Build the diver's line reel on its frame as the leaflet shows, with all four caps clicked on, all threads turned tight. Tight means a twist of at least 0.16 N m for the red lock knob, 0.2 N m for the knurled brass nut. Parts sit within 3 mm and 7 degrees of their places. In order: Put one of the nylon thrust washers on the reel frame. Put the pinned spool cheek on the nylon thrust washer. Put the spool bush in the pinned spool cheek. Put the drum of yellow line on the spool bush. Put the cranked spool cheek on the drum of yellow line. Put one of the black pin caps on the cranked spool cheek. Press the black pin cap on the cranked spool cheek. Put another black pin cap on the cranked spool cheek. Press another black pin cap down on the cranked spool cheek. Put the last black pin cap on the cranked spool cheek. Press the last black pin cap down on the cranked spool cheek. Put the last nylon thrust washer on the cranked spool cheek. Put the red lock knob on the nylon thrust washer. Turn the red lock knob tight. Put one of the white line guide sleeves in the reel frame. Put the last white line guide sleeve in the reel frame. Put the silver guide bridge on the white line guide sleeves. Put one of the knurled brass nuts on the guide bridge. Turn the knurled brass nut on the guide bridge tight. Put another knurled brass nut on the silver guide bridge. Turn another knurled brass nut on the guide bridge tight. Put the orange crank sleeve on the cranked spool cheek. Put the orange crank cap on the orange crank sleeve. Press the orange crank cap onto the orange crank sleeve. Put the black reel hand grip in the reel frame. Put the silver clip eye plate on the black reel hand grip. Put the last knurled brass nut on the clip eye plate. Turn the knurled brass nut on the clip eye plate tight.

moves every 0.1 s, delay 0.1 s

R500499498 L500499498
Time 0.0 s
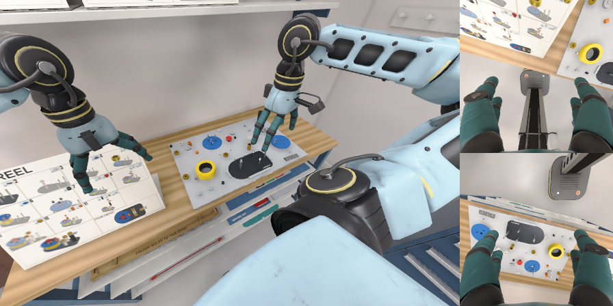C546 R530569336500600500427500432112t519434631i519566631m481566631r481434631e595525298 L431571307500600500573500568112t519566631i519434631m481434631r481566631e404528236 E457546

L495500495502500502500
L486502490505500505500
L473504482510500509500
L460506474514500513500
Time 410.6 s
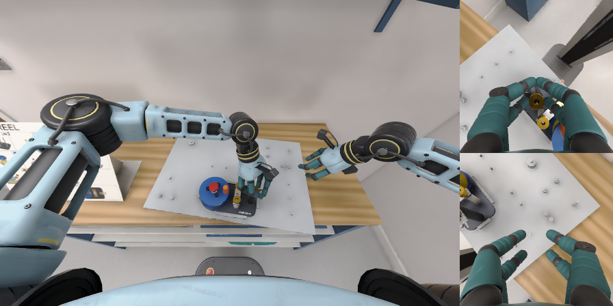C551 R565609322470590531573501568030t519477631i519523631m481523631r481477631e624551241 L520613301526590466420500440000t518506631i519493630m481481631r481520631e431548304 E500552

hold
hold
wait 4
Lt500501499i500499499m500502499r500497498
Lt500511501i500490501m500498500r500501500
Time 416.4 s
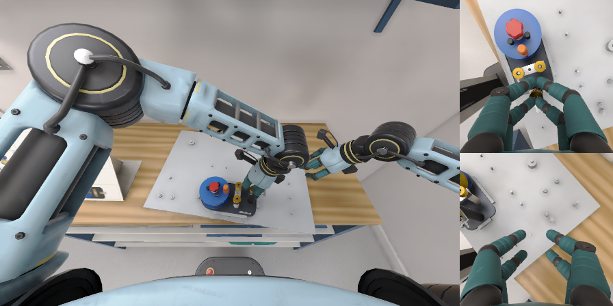C551 R565608322470590531573501568030t519477631i519523631m481523631r481477631e624551242 L515610306479597515556499583000t518506631i519494631m481492630r481505630e458523296 E500552

L505503502501572501500m500503499r500497499e480498504
L505503501500572500500e475502506
L505504499500572500500i500504498e472505507
L505504498501572500500m500502499e471508508
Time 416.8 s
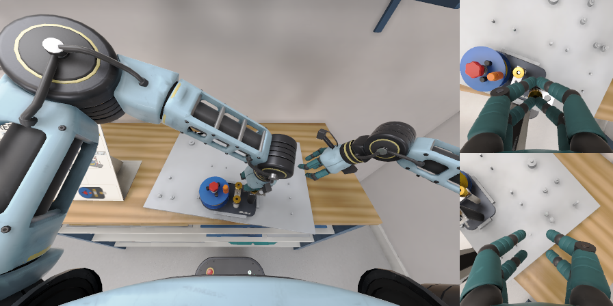C551 R565608322470590531573501568030t519477631i519523631m481523631r481477631e624551242 L518610308501597526600499498000t518506631i519494631m481492630r481505630e448522298 E500552

L504503496501572500500t500498499e471512508
L504503495501572500500e472518509
L502504494500572500500e473522509
L501504494500572499500r500498499e477525508
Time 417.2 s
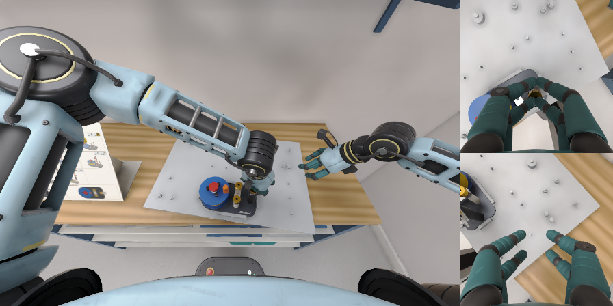C551 R565608322470590531573501568030t519477631i519523631m481523631r481477631e624551242 L521611306521596516561500421000t518506631i519494631m481492630r481505630e438528301 E500552

L499504493500572499500e483529508
L498504493500573499500r500497499
L497504493500573499500
L496503494500571499500i500503498
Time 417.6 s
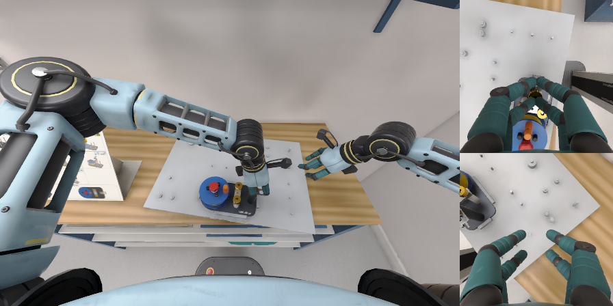C551 R565608322470590532573501568030t519477631i519523631m481523631r481477631e624551242 L521611303526596497488500401000t518506631i519494631m481492630r481505630e434535303 E500552

L496503495500552499500
L498503497500528499500
L499503499
hold
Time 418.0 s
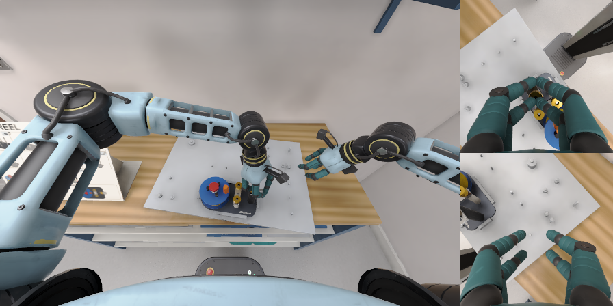C551 R565609322470590531573501568030t519477631i519523631m481523631r481477631e625551242 L520611301519596481428501430000t518506631i519493630m481492630r481506630e435542304 E500552

hold
L501499502499475500500
L502495505499450500500e492480496
L502494506500433499500
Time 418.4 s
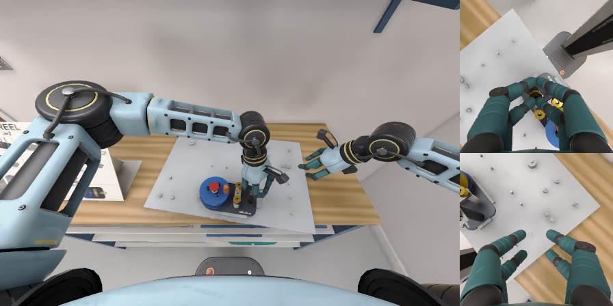C551 R565609322470590531573501568030t519477631i519523631m481523631r481477631e625552242 L521611302520596482432500426000t518506631i519493630m481492630r481506630e435542304 E500552

L500495505500429499500m500503499
L498497504500429499500i500504499
L497499505500428499500
L497499505500428499500
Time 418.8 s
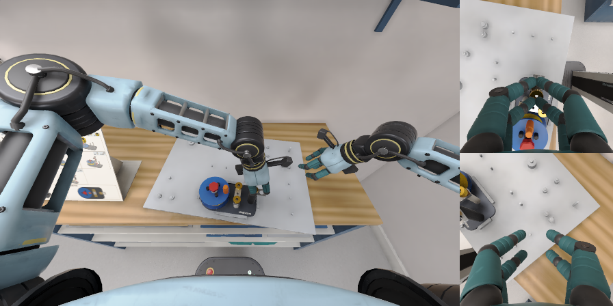C551 R565608322470590531573501568030t519477631i519523631m481523631r481477631e625551241 L521609304527596503510500401000t518506631i519493630m481492630r481505630e434531301 E500552

L495499505500428500500e528474490
L494499504500428500500e532478489
L493499503500428500500r500496499
L492499501501428500500
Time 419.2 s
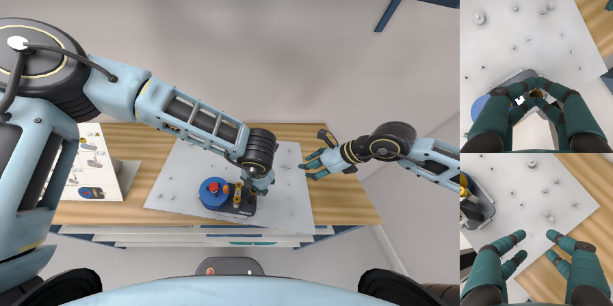C551 R565608322470590531573501568030t519477631i519523631m481523631r481477631e624552242 L519609307512596523589499455000t518506631i519493631m481492630r481505630e445521297 E500552

L492499499501428500500
L492500497500428500500
L492500496500428500500
L493500494500428500500e523502494
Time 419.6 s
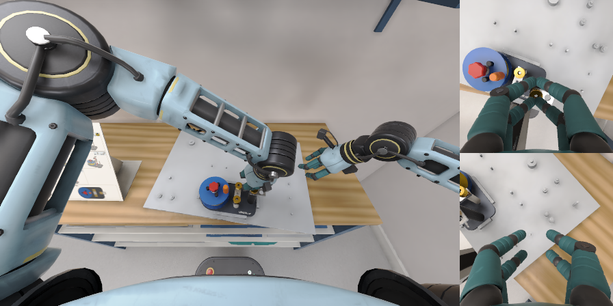C551 R565608322470590531573501568030t519477631i519523631m481523631r481477631e624551242 L516609307493597525595499530000t518506631i519493631m481492630r481505631e453519295 E500552

L494499493500428500500e520502495
L496499492500428500500t500499499r500497498
L497499492500429500500
L499500492500429500500e503510504
